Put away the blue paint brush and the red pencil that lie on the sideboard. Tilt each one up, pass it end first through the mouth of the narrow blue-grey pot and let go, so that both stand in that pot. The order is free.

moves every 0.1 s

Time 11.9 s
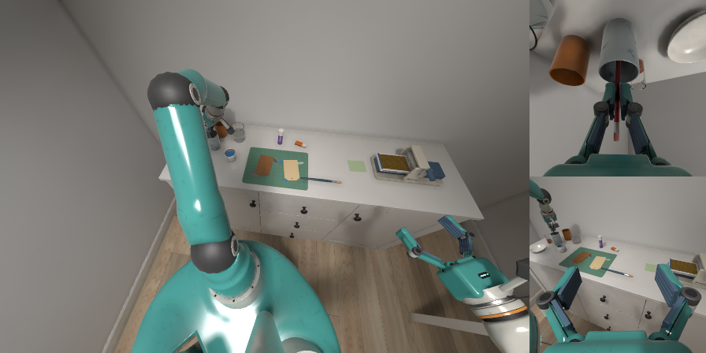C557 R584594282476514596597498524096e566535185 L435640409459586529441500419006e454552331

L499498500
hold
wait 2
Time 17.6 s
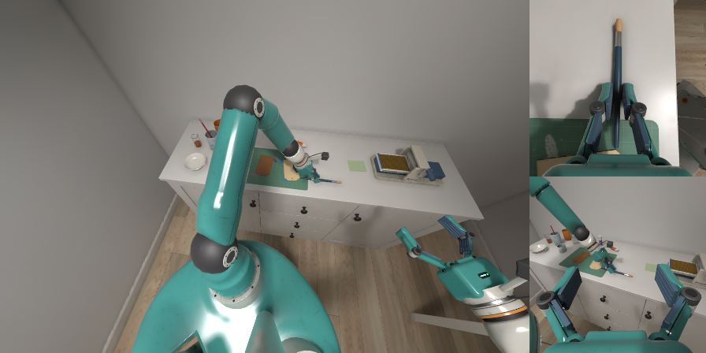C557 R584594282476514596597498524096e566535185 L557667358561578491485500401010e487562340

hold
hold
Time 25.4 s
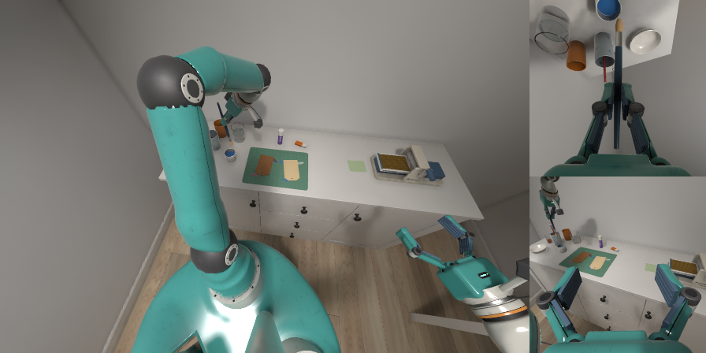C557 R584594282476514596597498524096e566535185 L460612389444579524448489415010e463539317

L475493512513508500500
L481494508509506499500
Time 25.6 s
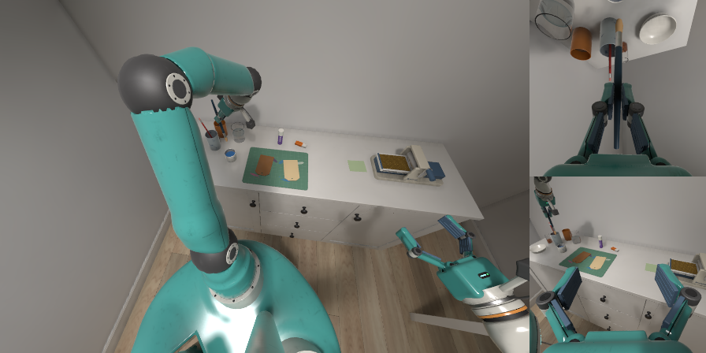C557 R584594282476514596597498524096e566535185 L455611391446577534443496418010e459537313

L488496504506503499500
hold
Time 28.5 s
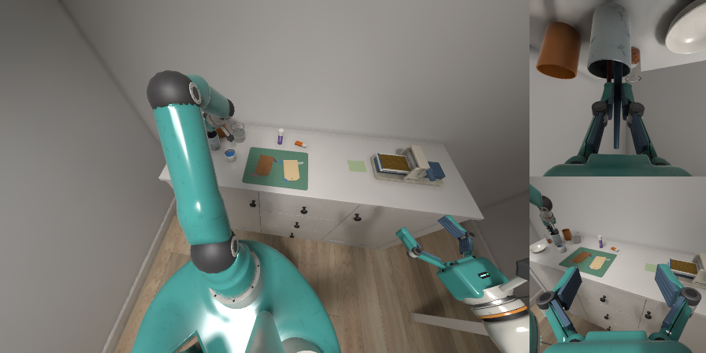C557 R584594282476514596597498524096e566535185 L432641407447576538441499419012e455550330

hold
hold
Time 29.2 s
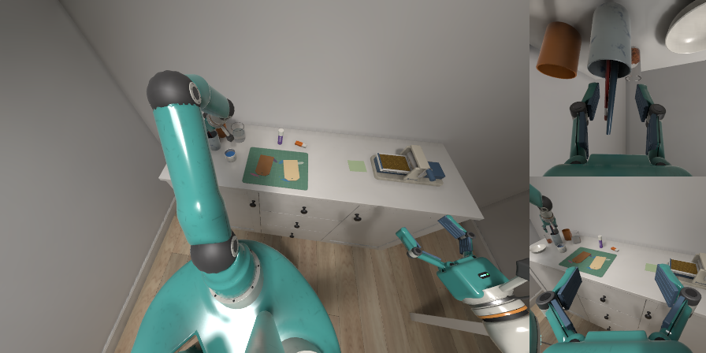C557 R584594282476514596597498524096e566535185 L432641407447576538441499419050e455550330

L504494497
L510488493
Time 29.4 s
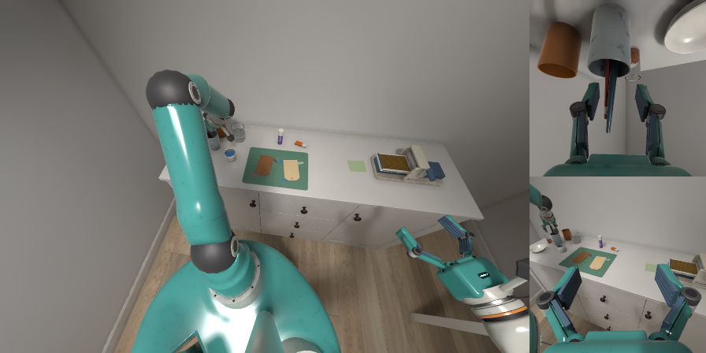C557 R584594282476514596597498524096e566535185 L433640406447576538441500419050e455549329

L516480488
L523471482
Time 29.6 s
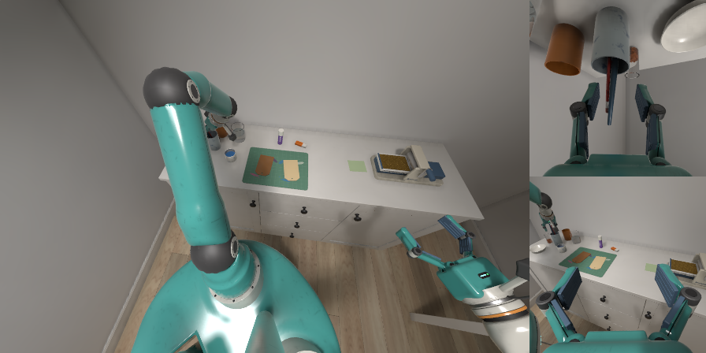C557 R584594282476514596597498524096e566535185 L436636404447576538441500419050e456547326

L528466479
L529466479
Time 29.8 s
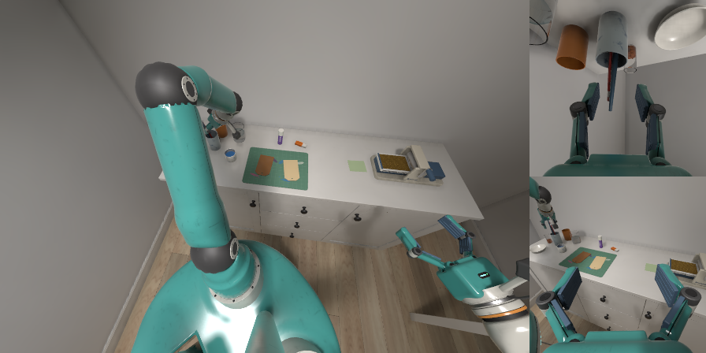C557 R584594282476514596597498524096e566535185 L442629400447576538441500419050e457542321

L526469481
L519477486
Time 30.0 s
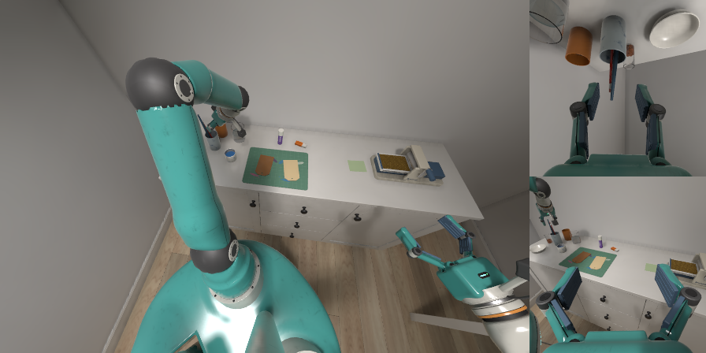C557 R584594282476514596597498524096e566535185 L448622395447576538441500419050e458539316

L512486491
L505493496
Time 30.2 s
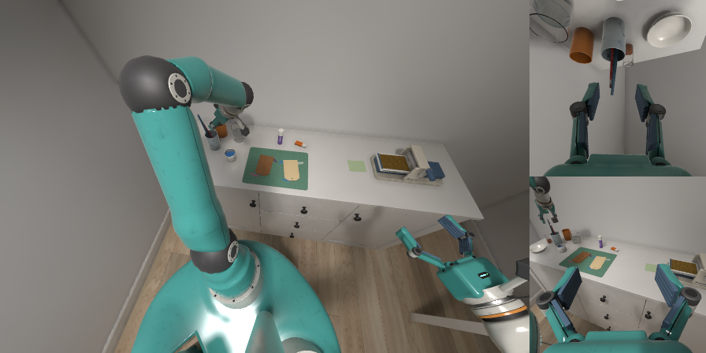C557 R584594282476514596597498524096e566535185 L451619393447576538441500419050e458538314

hold
hold
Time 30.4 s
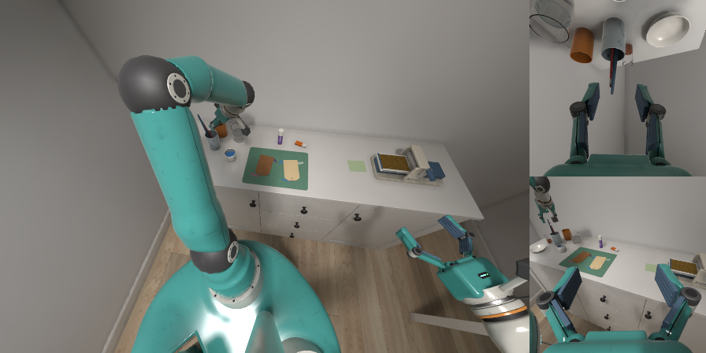C557 R584594282476514596597498524096e566535185 L452619393447576538441499419050e458537314

hold
hold
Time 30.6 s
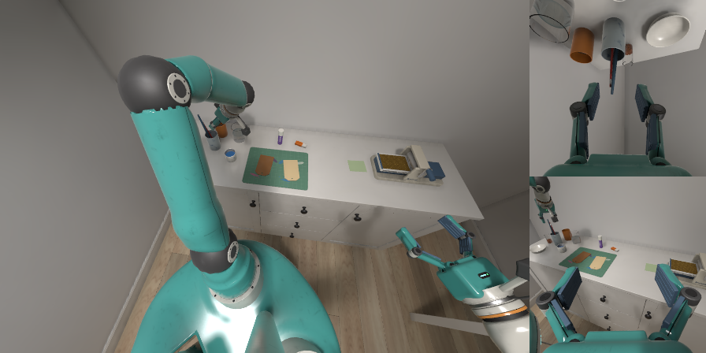C557 R584594282476514596597498524096e566535185 L451619393447576538441499419050e458538314

hold
hold
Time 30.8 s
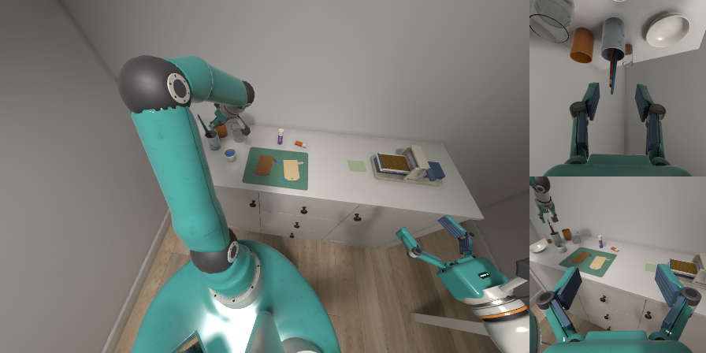C557 R584594282476514596597498524096e566535185 L451619393447576538441499419050e458538314

hold
hold
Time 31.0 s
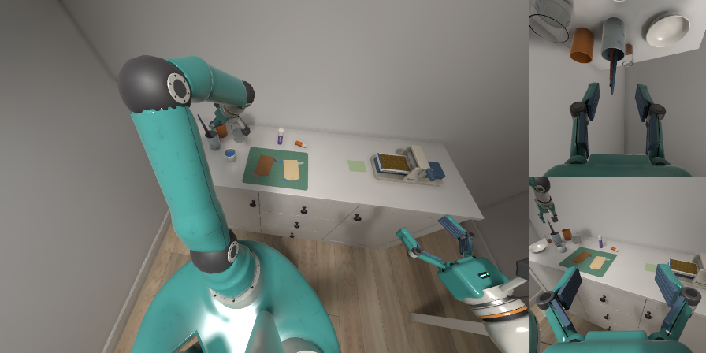C557 R584594282476514596597498524096e566535185 L451619393447576538441499419050e458538314

done
